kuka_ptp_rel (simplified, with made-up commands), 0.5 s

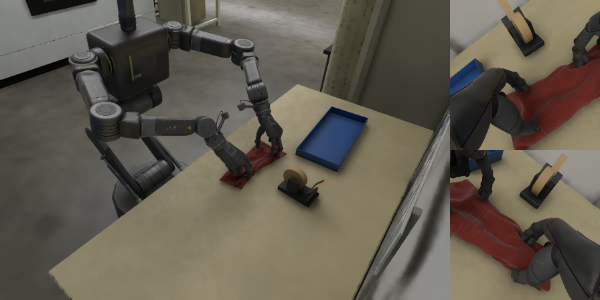R joints 89 26 -96 78 58 -48 61, 639 -60 816, 0 18 -98, 99 14 3, 55, tips 15 12 124, 24 81 126, 6 82 125, -10 40 66, -22 39 60. L joints 88 27 -90 73 64 -50 50, 658 87 830, -3 -18 -98, -99 14 0, 60, tips 15 -11 125, 24 -82 125, 7 -89 124, -10 -40 66, -21 -39 59. Torso joints 224. Base. Camera 1105 -717 1592, -48 60 -64, 78 63 0

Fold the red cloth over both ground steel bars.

R: PTP_REL {A1 0.50, A2 0.46, A3 0.10, A4 0.36, A5 0.96, A6 -0.49, A7 -0.60}
R: GRIP(51.9)
R: SET_thumb({thumb_x 0.5, thumb_y 1.0, thumb_z 0.1})
R: SET_index({index_x -0.2, index_y 0.3, index_z -1.0})
R: SET_middle({middle_x 0.2, middle_y -2.9, middle_z -0.6})
L: PTP_REL {A1 2.25, A2 -3.36, A3 -0.27, A4 -6.43, A5 10.73, A6 -7.08, A7 -6.93}
L: GRIP(34.6)
L: SET_thumb({thumb_x 0.1, thumb_y -9.6, thumb_z -0.4})
L: SET_index({index_x -0.3, index_y 8.5, index_z -1.0})
L: SET_middle({middle_x -0.3, middle_y 8.7, middle_z -1.2})
L: SET_ring({ring_x 0.1, ring_y 0.1, ring_z -4.1})
L: SET_little({little_x 0.6, little_y -0.1, little_z -3.7})
